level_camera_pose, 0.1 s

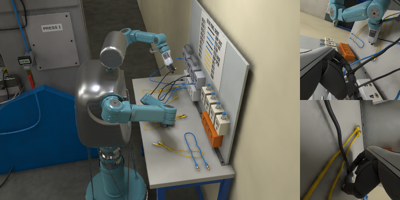R 87 1244 1329, 15 80 -59, 97 0 25, 4, tips 17 33 106, 18 61 107, 7 44 74. L 127 988 1582, 43 90 6, -14 0 99, 2, tips 18 -34 107, 19 -57 108, 7 -45 63. Base. Camera 1245, -1 61 79, 100 2 0
R522811582515580441597500525004t500500500i500500500m500500500 L532747646543590506486500599002t500500500i500500500m500500500 B500500500

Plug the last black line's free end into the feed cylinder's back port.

R522812582515580441597500525002t500500501i500498501 L532747646543590506486500599000t501490496i501509495
